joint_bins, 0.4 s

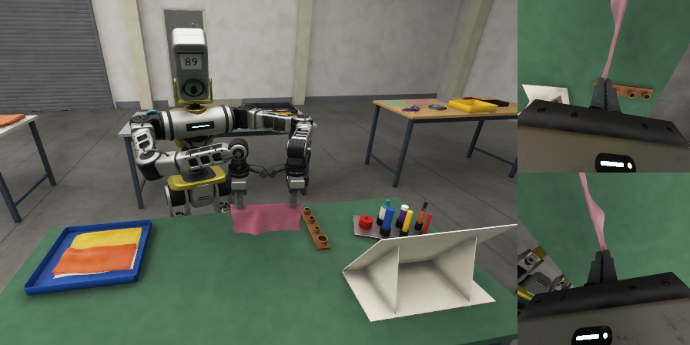R joints 82 4 -73 74 77 -103 0, 471 31 200, 0 0 -100, 93 -38 0, 2. L joints 92 34 -88 74 91 -93 -72, 540 205 201, 0 0 -100, -93 38 0, 2. Torso joints 483. Base. Camera 1249 -262 738, -81 38 -44, 42 91 1

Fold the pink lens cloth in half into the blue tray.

128 129 128 129 128 128 128 0 128 127 128 128 128 128 128 0 128 128 128 92
